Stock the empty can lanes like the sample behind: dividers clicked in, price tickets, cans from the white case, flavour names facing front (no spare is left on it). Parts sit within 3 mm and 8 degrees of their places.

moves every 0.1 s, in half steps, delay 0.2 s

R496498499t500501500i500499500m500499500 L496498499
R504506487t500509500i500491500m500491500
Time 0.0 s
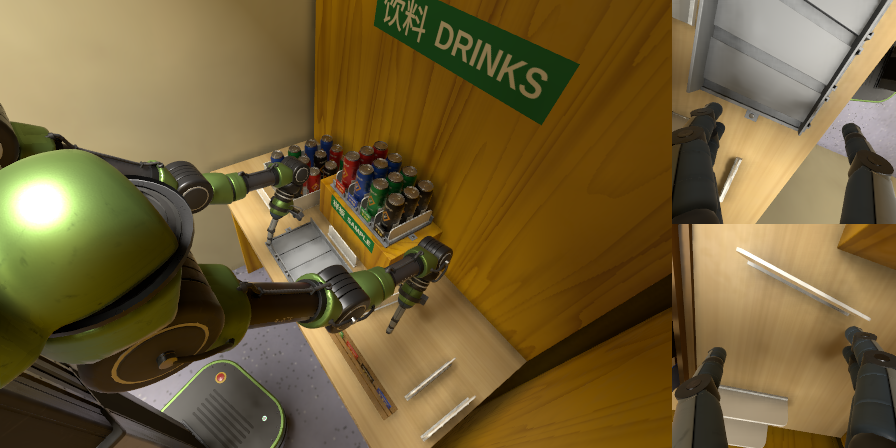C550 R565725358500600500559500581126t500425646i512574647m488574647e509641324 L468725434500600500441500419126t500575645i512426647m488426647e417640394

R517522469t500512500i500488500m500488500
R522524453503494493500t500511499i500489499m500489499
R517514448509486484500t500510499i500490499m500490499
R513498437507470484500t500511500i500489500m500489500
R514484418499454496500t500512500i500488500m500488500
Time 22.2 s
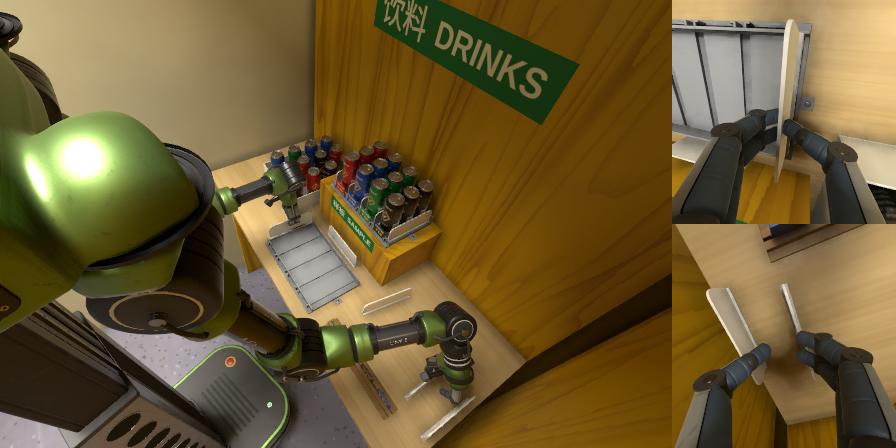C550 R582720307500600500467500594028t500477645i512522647m488522647e491660305 L474728446512598482448521583000t500505643i512492646m488492646e406658392

L498530500
L498528500
hold
L498508500
hold
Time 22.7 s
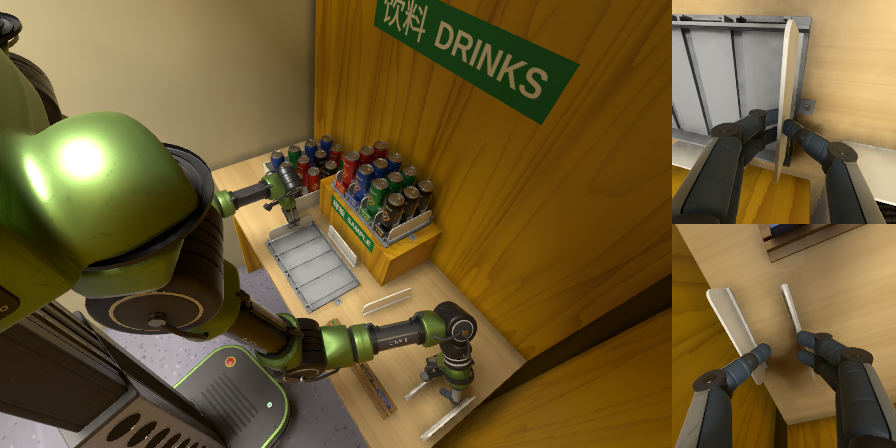C550 R581720307500600500467500595028t500477645i512522647m488522647e491660305 L473733446514598484449521583000t500505643i512492646m488492646e405659392

L498500500
hold
hold
L500506500509500505500
L500512498516500509500
L500518498516500509500
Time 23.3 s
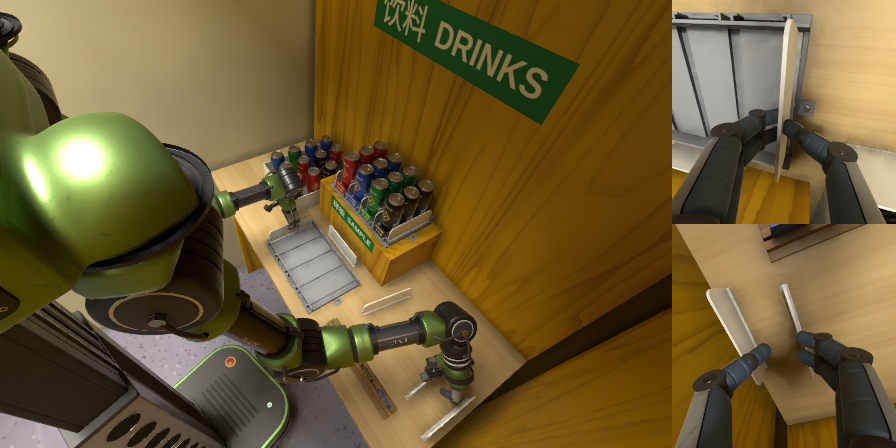C550 R581720307500600500467500595028t500477645i512522647m488522647e491660305 L473733446514598484448521583000t500505643i512491646m488492646e405659392

L498526500
L498526500i500532481m500532480
hold
L498524502
hold
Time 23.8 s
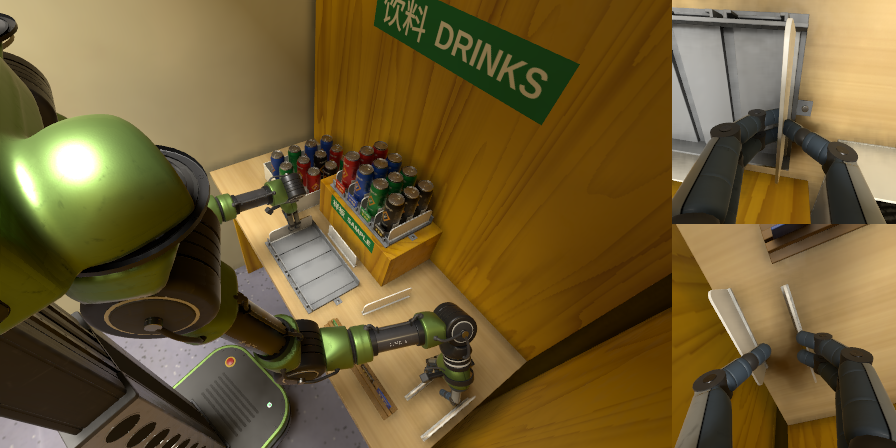C550 R581720306500600500467500594028t500477645i512522647m488522647e491660305 L474734446510599491448513584000t500505642i512491645m488492646e407658391

hold
L498512502
L498502502
L498498502
L498494502
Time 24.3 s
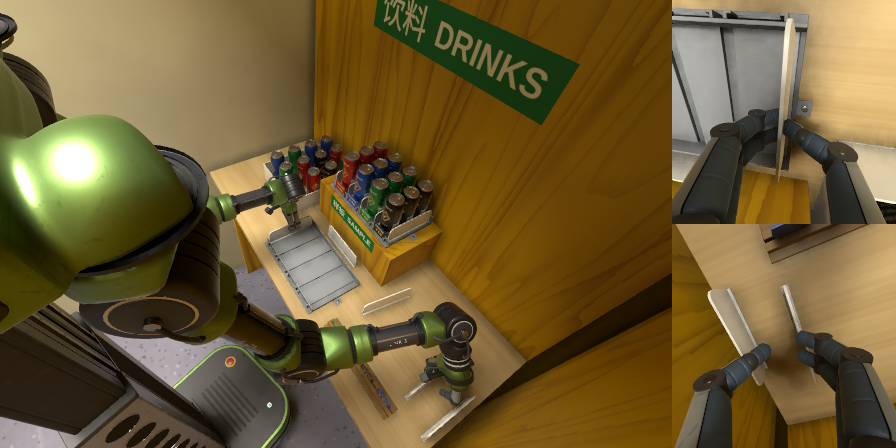C550 R581720306500600500467500594028t500477645i512522647m488522647e491660305 L473734446510599491448513584000t500505642i512491645m488492645e407658391

hold
hold
hold
hold
hold
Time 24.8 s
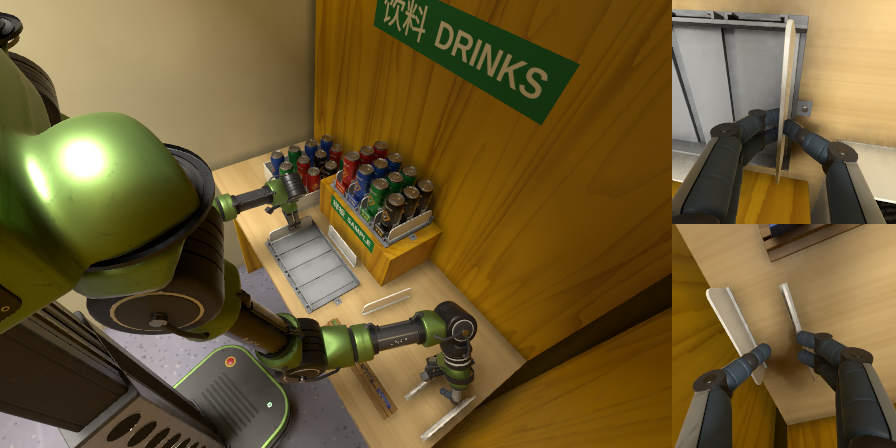C550 R582720307500600500467500595028t500477645i512522647m488522647e491660305 L473734446509599491448513584000t500505643i512491646m488492646e406659390

R499504472507490503500 L500498502t500481489i500518492m500517492
R502508443511480506500 Lt500500499i500501500m500501500
R505512416518470509500 Lt500501500i500499500m500499500
R506514410522466508500 L498492502t500502500i500498500m500498500
R506518420517472507500 L498474502t500502500i500497500m500497500
R503516437511482504500 L496454503t500508501i500492500m500492500
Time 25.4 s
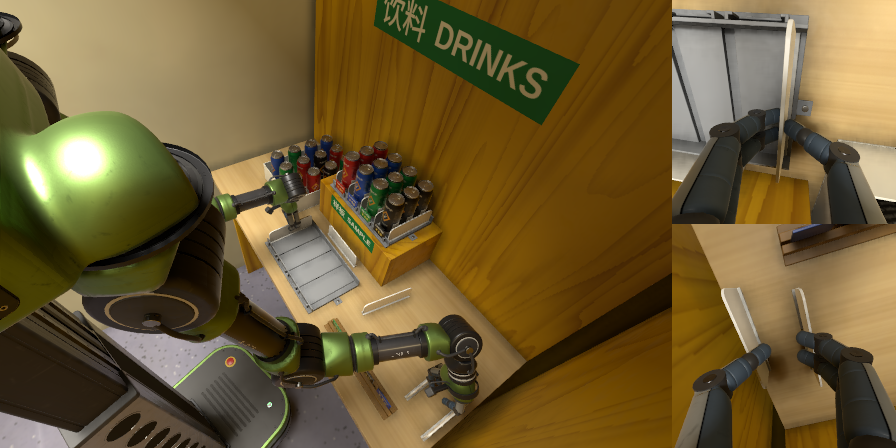C550 R582721299497600505459494591028t500477645i512522647m488522647e491660302 L474734446509599491448513584001t500508643i512490646m488490646e406659390

R500510464 L485446509502496502500t500519501i500484500m500483500
R499502482 L469452518502490502500t500526501i500477500m500477500
L445460534503480504500t500528501i500474500m500474500
L424468550505472503500t500520501
R496498501 L400466568507464505500m500489500
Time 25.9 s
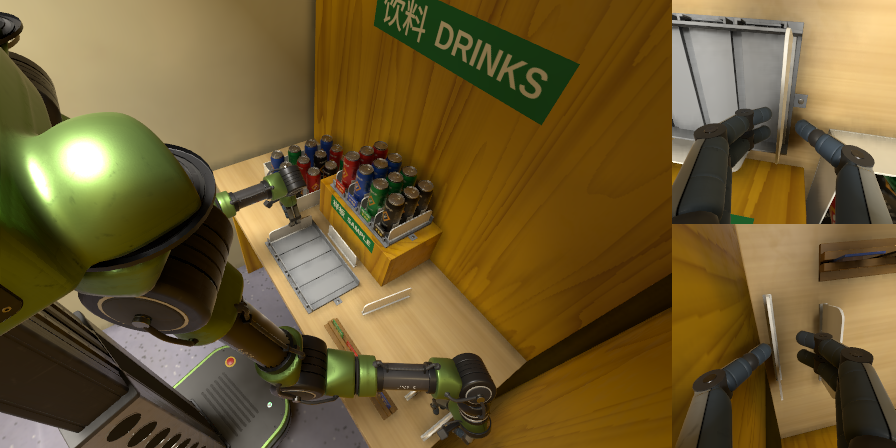C550 R583725287492599513448484584028t500477645i512522647m488522647e492660297 L472726447509599493446511583034t500526645i512475647m488474647e404660390

L382464580509458505500
L369462586509454506500i500498500
L365460589511452504500
L365460589511452504500
L366460591511450504500
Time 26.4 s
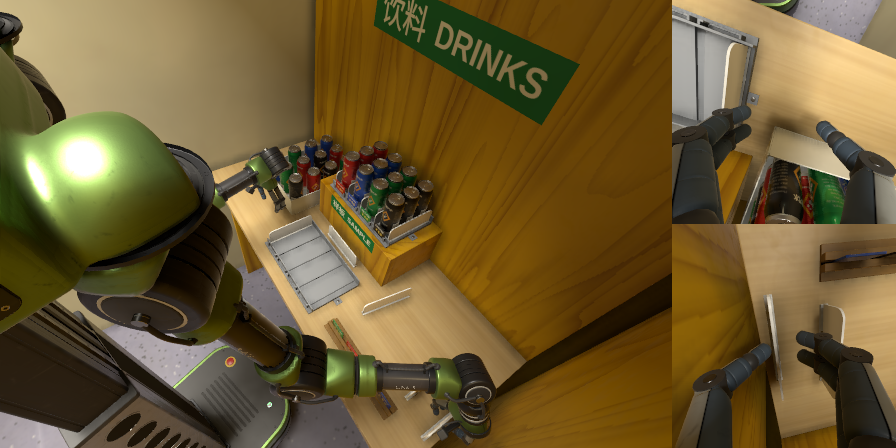C550 R583725287492599513448485584028t500477645i512522647m488522647e492660297 L452718462508600499426506567072t500545646i512456646m488456647e397661391

L366460591511450502500
L366460591513450502500
L365462589512452500500
L366460591512452500500
L366460591512452498500
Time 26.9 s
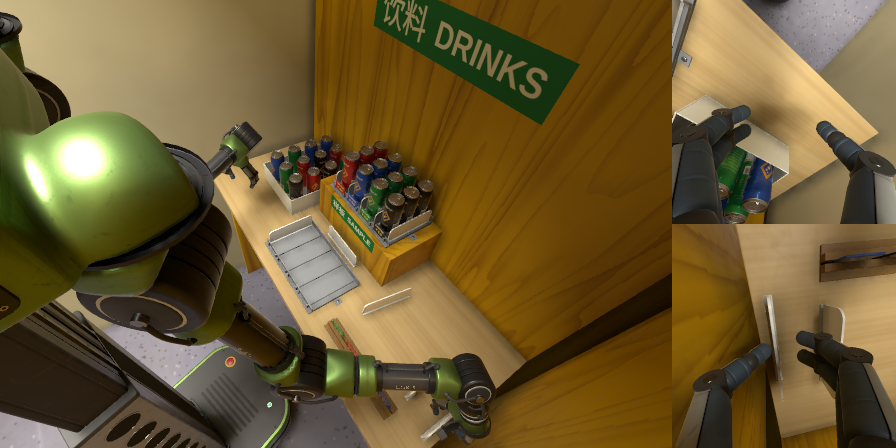C550 R583725287492599513448485584028t500477645i512522647m488522647e492660297 L423710481504599509407501536073t500545646i512456646m488456647e391661397

L365460589512452498500
L371462586513454496500
L378464580513456496500
L393468572511462496500
L407472561510468496500
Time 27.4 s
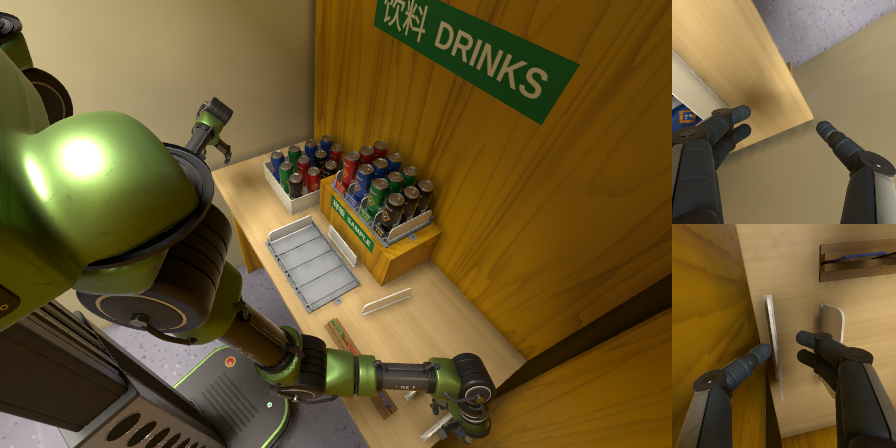C550 R583724287492599513448485584028t500477645i512522647m488522647e492660297 L395701501501598519400501501073t500545646i512456646m488456647e386658408

L427476547508474497500
L445482536506480499500
L467488520504488499500
L483494509
hold
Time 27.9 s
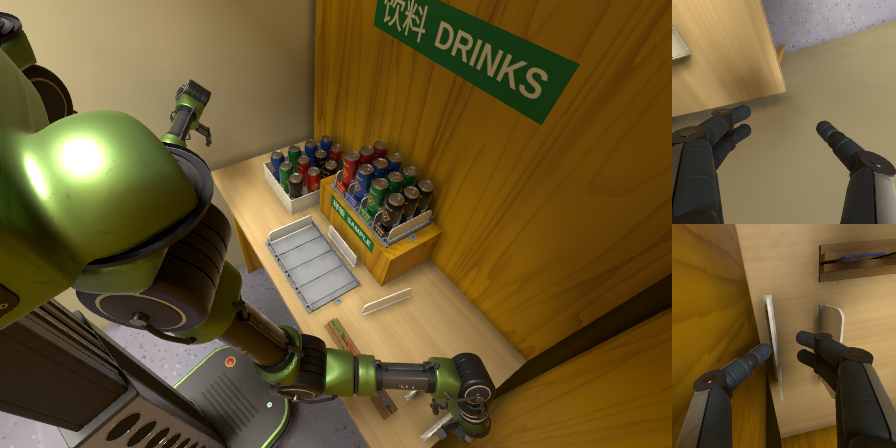C550 R583724288492599513448485584028t500477645i512522647m488522647e492660297 L376696514499597525403505478073t500545646i512456646m488456647e382653419

hold
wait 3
R500500498 L499498496
hold
hold
L500500498
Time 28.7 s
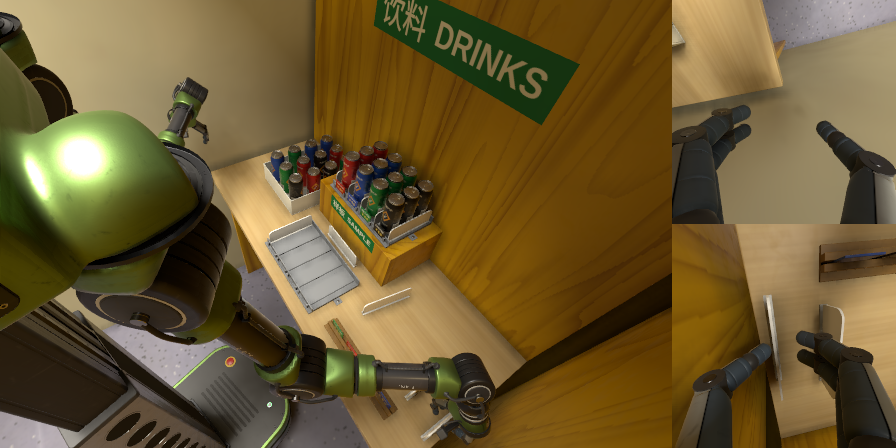C550 R583724287492599513448485584028t500477645i512522647m488522647e492660297 L374695515499597526403505476073t500545646i512456646m488456647e381652420

hold
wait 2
R517508505t500504500i500494500m500494500
R534518510
R547530512t500505500i500494499m500494499
R545540512t500505500i500494499m500494499
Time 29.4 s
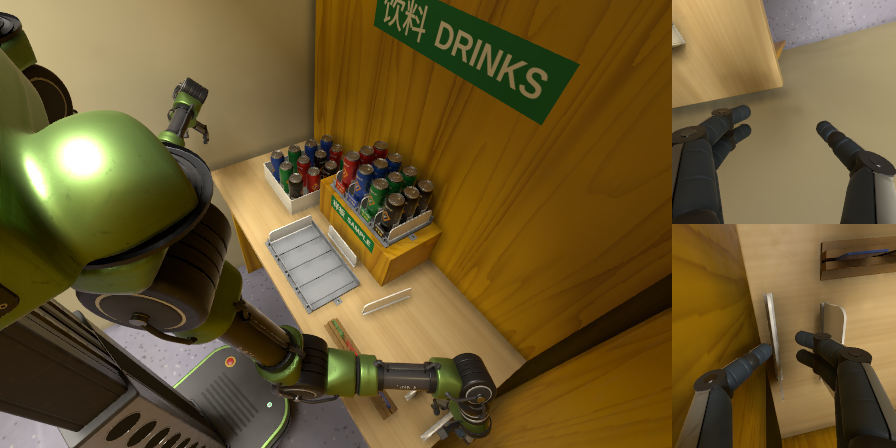C550 R585725288492599513448485584023t500479645i512519647m488519647e493660297 L374695515499597526403505476073t500545646i512456646m488456647e381652420

R532544509t500504500i500495500m500495500
R517540505t500505500i500496500m500496500
R504526501t500505500i500496500m500496500
Rt500505500i500495500m500495500
Rt500505500i500495500m500495500
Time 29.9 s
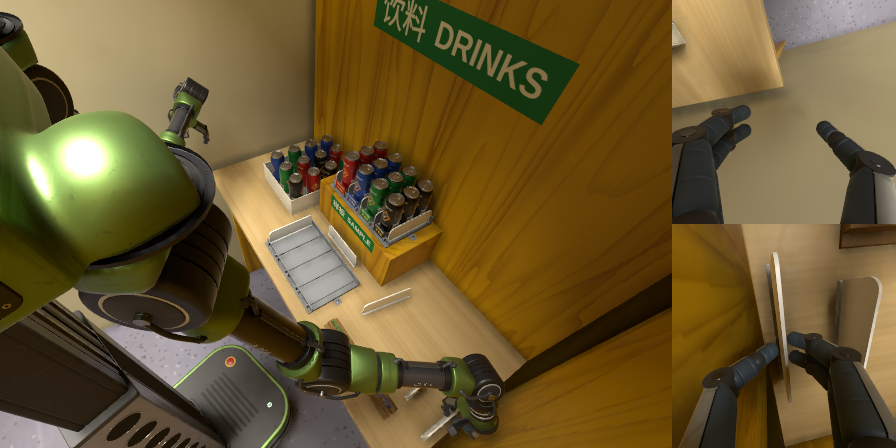C550 R592734290491599513448485584009t500486645i512512646m488512646e503655298 L375695515499597526403505476073t500545646i512456646m488456647e381652420

Rt500505500i500495500m500495500
Rt500507497i500495498m500495498
Rt500522487i500482491m500482491
Rt500534474i500471482m500471482
Rt500537471i500468479m500468479
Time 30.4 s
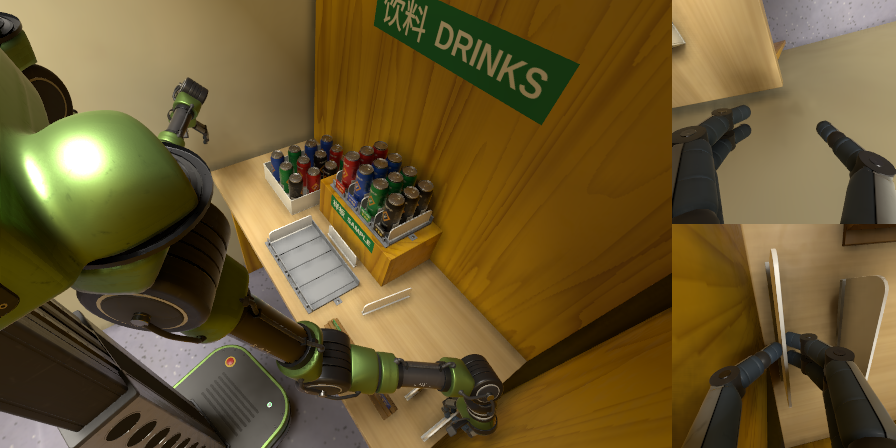C550 R592735290492599513448485584000t500491645i512508647m488508647e504655298 L374695515499597526403505476073t500545646i512456646m488456647e381652419

Ri500467479m500467479
Rt500535473
hold
Ri500467478m500467478
R498484498
R498458500
R495430507
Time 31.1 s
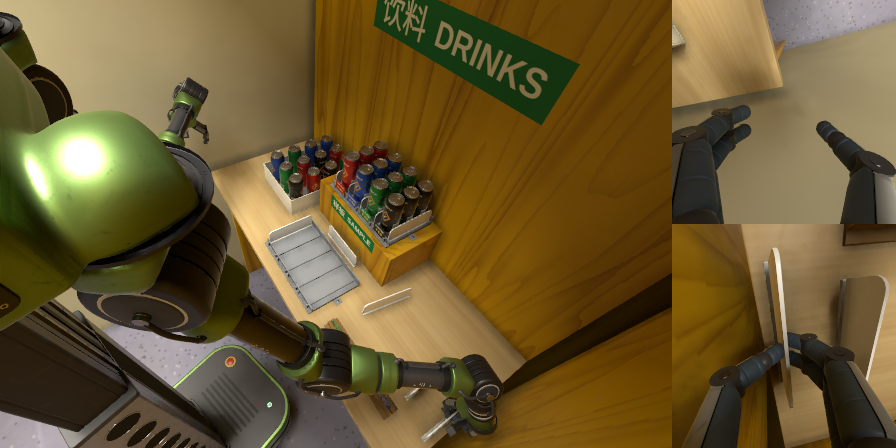C550 R592735290492599513448485584000t500493643i512507646m488507646e504655298 L374695515499597526403505476073t500545646i512456646m488456647e381652419

R489412520
R479414542
R469424566
R459442592
R447460615
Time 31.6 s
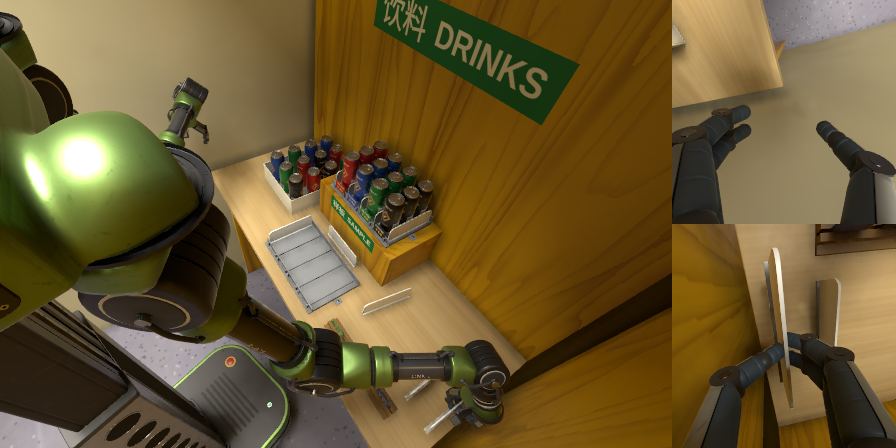C550 R590720295492599513448485584000t500493643i512507646m488507646e500657299 L374695515499597526403505476073t500545646i512456646m488456647e381652419

R440476630502500502500
R433490636
R427496637t500534474
R420498632
R411498627
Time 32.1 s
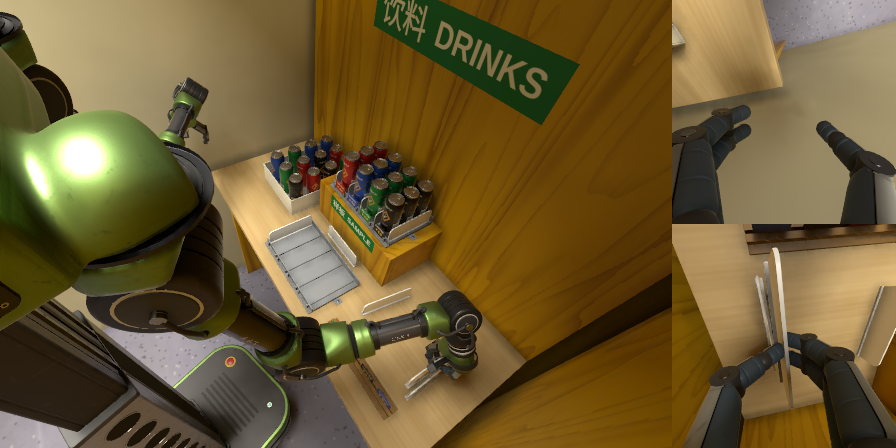C550 R579713320492599513448485584000t500493643i512507646m488507646e491660305 L374695515499597526403505476073t500545646i512456646m488456647e381652420

R404498623
R397500618502498502500
R392500612
R387500605
R382500600
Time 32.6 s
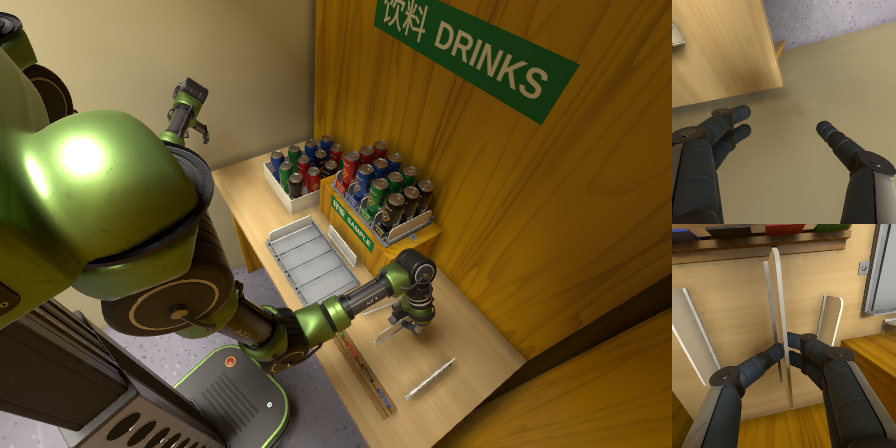C550 R559713347492599513447485584000t500493643i512507646m488507646e481663311 L374695515499597526403505476073t500545646i512456646m488456647e381652419

R376500593502500502500
R374502589
R376506583
R385512575
R402522564
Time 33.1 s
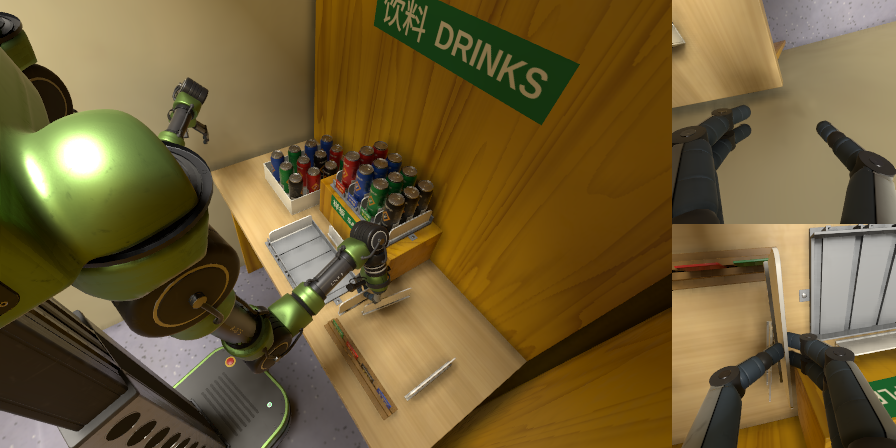C550 R533713369492599514447484583000t500493643i512507646m488507646e471664312 L374695515499597526403505476073t500545646i512456646m488456647e381652419

R424532550
R449540533
R472544515
R489538504502500502500
R498524498t500534475i500467477m500467477
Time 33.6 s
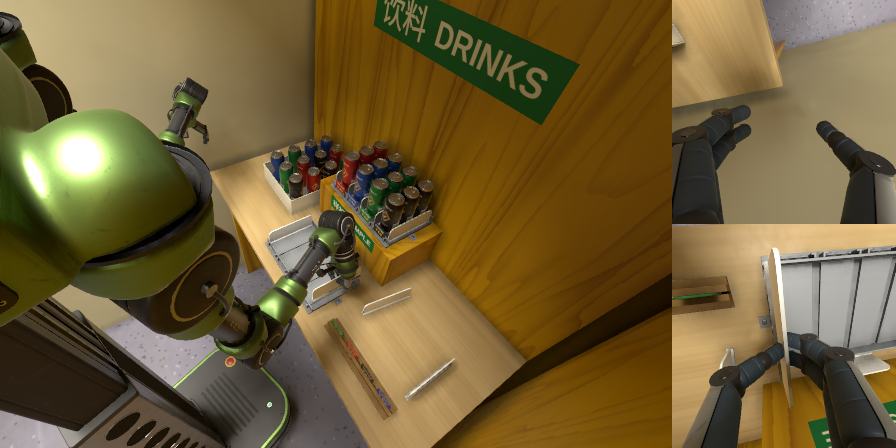C550 R515720381492599514447484583000t500493643i512507646m488507646e467665313 L374696515499597526403505476073t500545646i512456646m488456647e381652420

hold
hold
hold
R500498498
hold
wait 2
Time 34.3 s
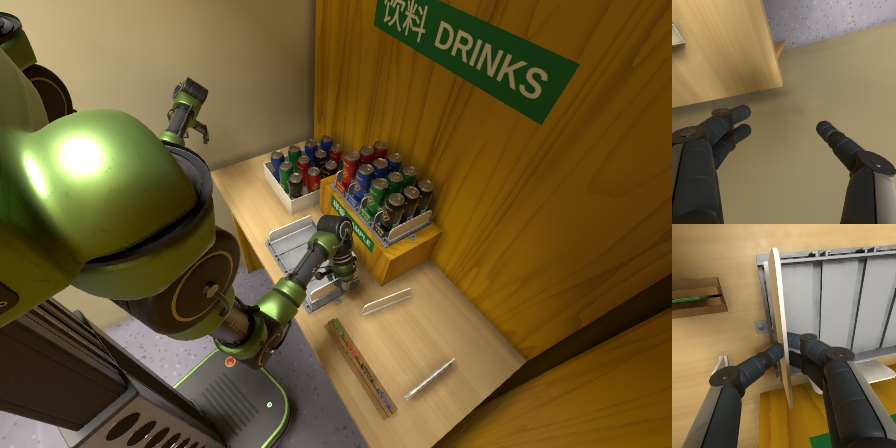C550 R515724381491599515447483583000t500493643i512507646m488507646e467665313 L374696515499597526403505476073t500545646i512456646m488456647e381652419

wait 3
R501498496
hold
hold
Rt500533476
hold
hold
R499506496502498502500
R499512496505498503500
R501522494
R501530496
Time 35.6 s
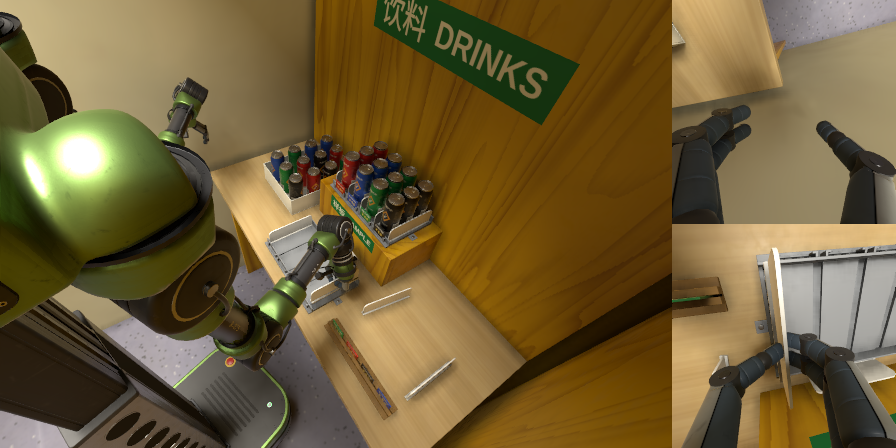C550 R515724381491598515447483583000t500493644i512507646m488507646e467665312 L374696515499597526403505476073t500545646i512456646m488456647e381652419

R502536498
R502538500
R502534498
R502528498
hold
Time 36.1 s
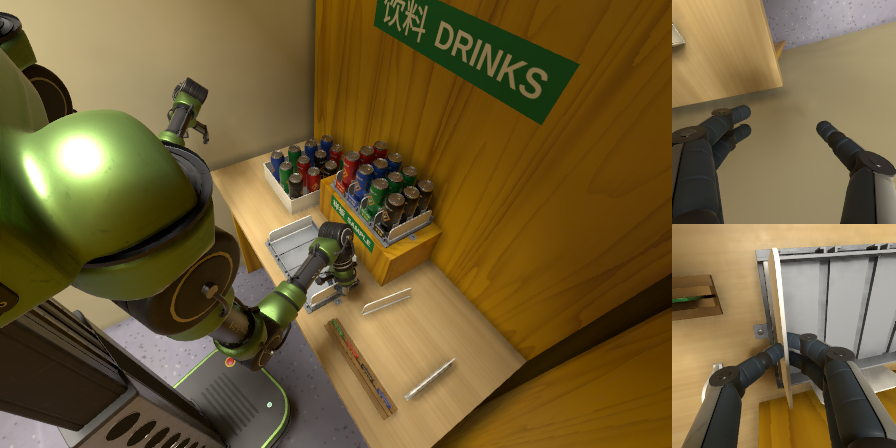C550 R515730381489598516447481582000t500493644i512507646m488507646e467665312 L374695515499597526403505476073t500545646i512456646m488456647e381652420

hold
hold
hold
hold
R500510498493500497500
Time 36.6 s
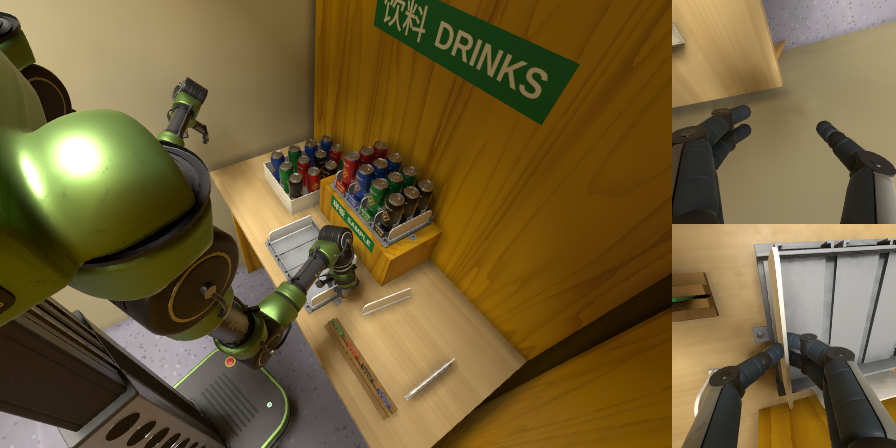C550 R515733381490598517447480582000t500493643i512507646m488507646e467665313 L374696515499597526403505476073t500545646i512456646m488456647e381652420

R500516498486500492500
R500524498
R500530498
Rt500535472i500469480m500469480
hold
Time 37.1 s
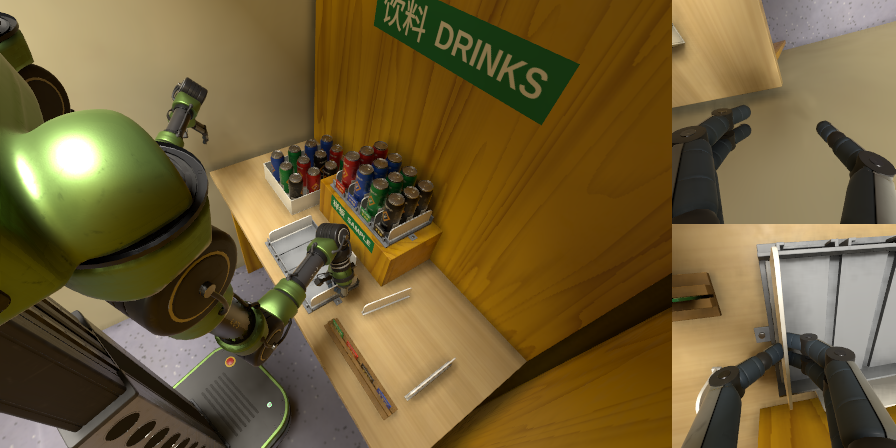C550 R515734381493599511446487583000t500493643i512507645m488507645e468664315 L374695515499597526403505476073t500545646i512456646m488456647e381652420

R501526496498500500500
hold
hold
hold
R502512498
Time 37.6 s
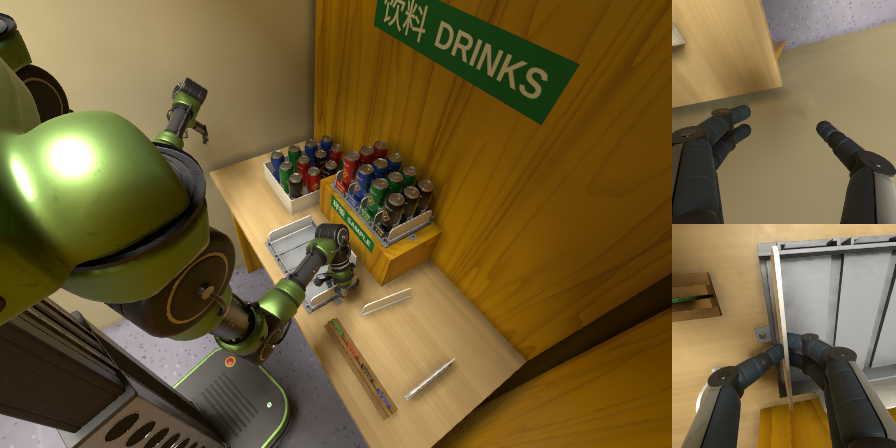C550 R515734381493599511446487583000t500494642i512507645m488507645e468664315 L374695515499597526403505476073t500545646i512456646m488456647e381652420

R502502498
R502496498
R502494498
R502494498
R502494498
hold
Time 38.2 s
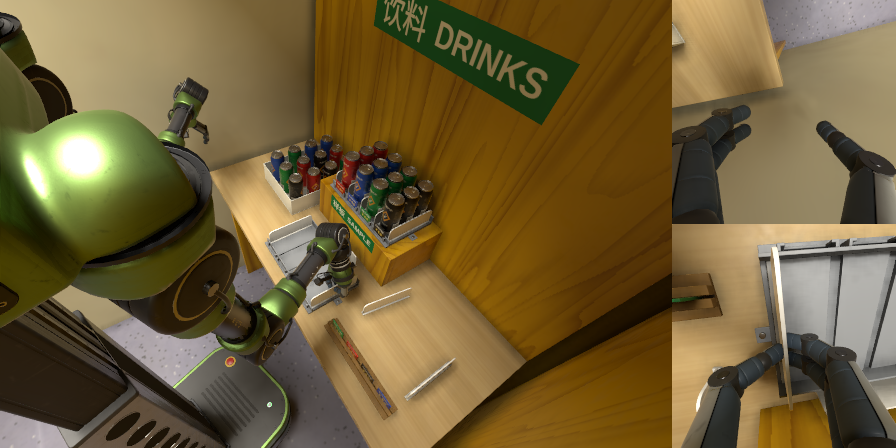C550 R515734381493599510446487583000t500493642i512507645m488507645e468665315 L374696515499597526403505476073t500545646i512456646m488456647e381652420

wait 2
R502496498t500528482i500475487m500475487
Rt500510495i500491496m500491496
Rt500499500i500501500m500501500
R502492498t500498500i500502500m500502500
R502472498t500498500i500503500m500503500
R503452495t500497499i500503499m500503499
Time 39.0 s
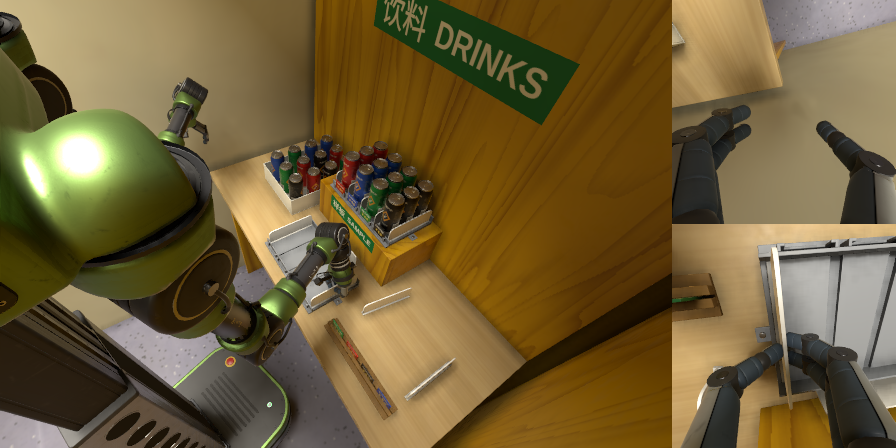C550 R515733381493599510446488583001t500491643i512509646m488509646e468664315 L374695515499597526403505476073t500545646i512456646m488456647e381652420

R506446489t500488501i500511500m500511500
R514452477
R533466458t500491502i500508501m500508501
R554478436i500504501m500504501
R575488410t500498501
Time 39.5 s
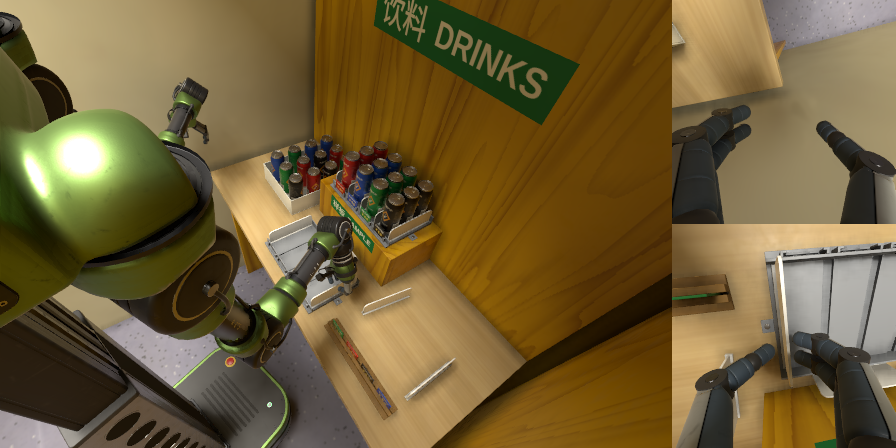C550 R517725379493599510446488583022t500480644i512519646m488519646e467665313 L374696515499597526403505476073t500545646i512456646m488456647e381652420

R592494390502500500500
R602498376
R607498371
R607500369500500500500
R609500369
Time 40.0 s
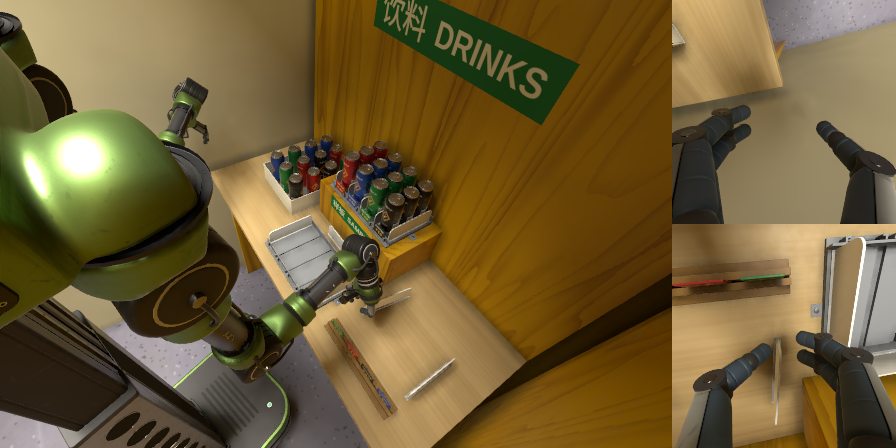C550 R534722359492599511446486583027t500477645i512521647m488521647e467666307 L374695515499597526403505476073t500545646i512456646m488456647e381652420

R609500369
R609500369500498498500
R606500374502498498500
R601500381
R589502395
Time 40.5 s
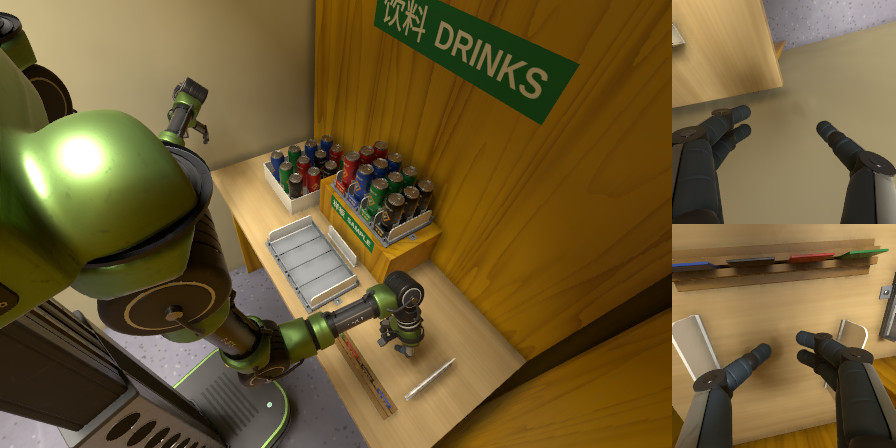C550 R557722332492599512446485583027t500477645i512522647m488522647e472665305 L374695515499597526403505476073t500545646i512456646m488456647e381652420

R575502410500500500500
R559506429
R545506445
R527504467
R511502484
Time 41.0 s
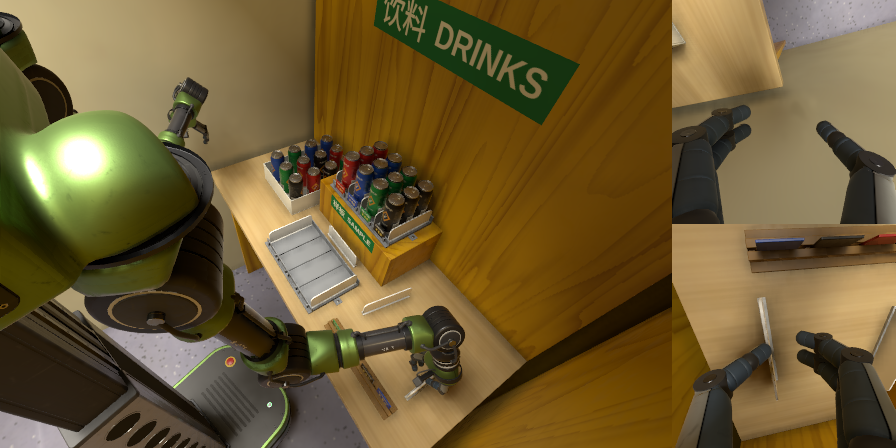C550 R574723312491599513446484583027t500477645i512522647m488522647e484663303 L374695515499597526403505476073t500545646i512456646m488456647e381652420

hold
hold
hold
hold
hold
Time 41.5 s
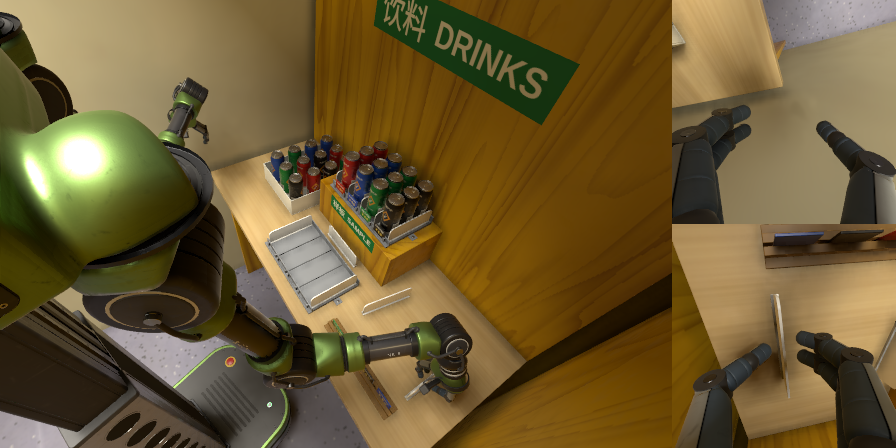C550 R577724309492599513446485583027t500477645i512522647m488522647e487662303 L374695515499597526403505476073t500545646i512456646m488456647e381652419

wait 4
R498498500
hold
hold
R498500498
hold
hold
R514508510t500504500i500495500m500495500
R528520519
R539534526t500504500i500495500m500495500
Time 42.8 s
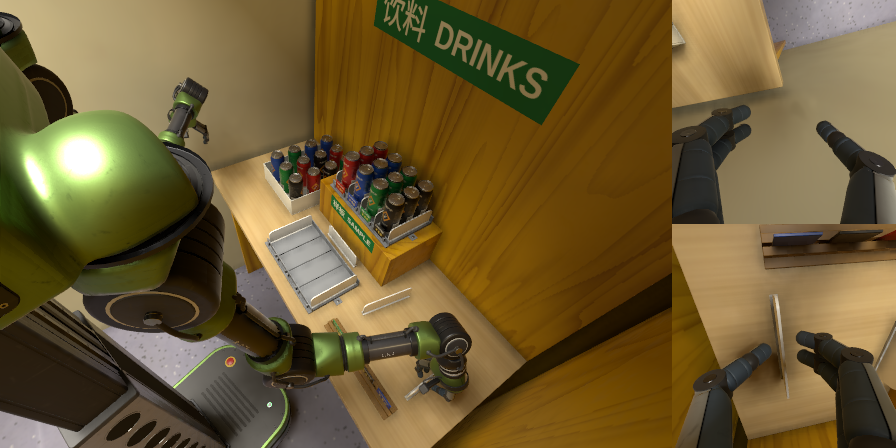C550 R577724309492599513446485583027t500477645i512521647m488521647e486662303 L374695515499597526403505476073t500545646i512456646m488456647e381652420

R537544524t500504500i500495500m500495500
R527546517t500504500i500495500m500495500
R516540509t500504500i500495500m500495500
R505526503t500504500i500495500m500495500
Rt500504500i500495500m500495500
